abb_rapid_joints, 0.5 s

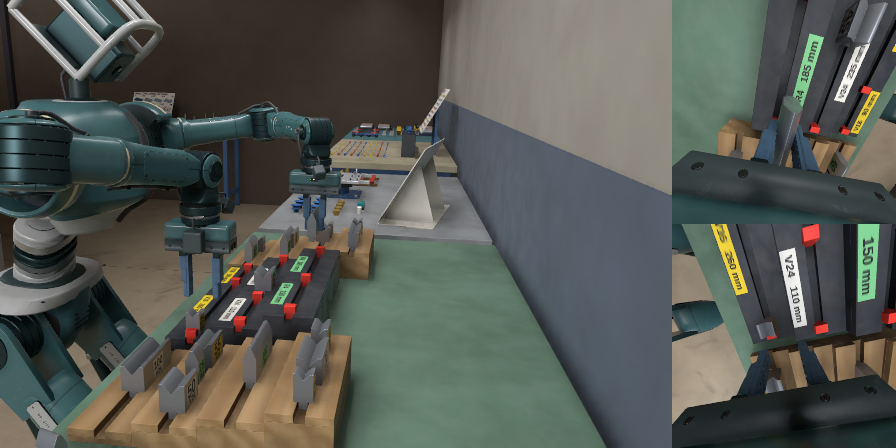R joints 108 55 -110 131 -85 80 -16, 338 -193 115, 0 0 -100, 100 0 0, 40. L joints 98 37 -94 96 -83 90 -32, 479 156 153, -1 0 -100, -100 0 1, 20. Torso joints 347. Base. Camera 665 -1099 470, -11 96 -24, 99 11 3
T_ROB_R: MoveAbsJ [107.9,54.8,-109.7,131.0,-85.4,79.8,-16.2], vmax, fine, tool0;
T_ROB_R: g_MoveTo 39.8;
T_ROB_L: MoveAbsJ [98.5,37.2,-94.3,95.9,-82.9,90.5,-31.6], vmax, fine, tool0;
T_ROB_L: g_MoveTo 19.9;
Set_torso [346.9];
Set_base [0.0,0.0,0.0];

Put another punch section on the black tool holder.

T_ROB_R: MoveAbsJ [108.7,60.3,-109.6,113.6,-82.9,83.6,-38.9], vmax, fine, tool0;
T_ROB_L: MoveAbsJ [97.3,16.0,-94.3,83.6,-82.5,88.6,-22.9], vmax, fine, tool0;
T_ROB_L: g_MoveTo 0.0;
Set_torso [345.7];
Set_base [-0.2,0.0,0.0];
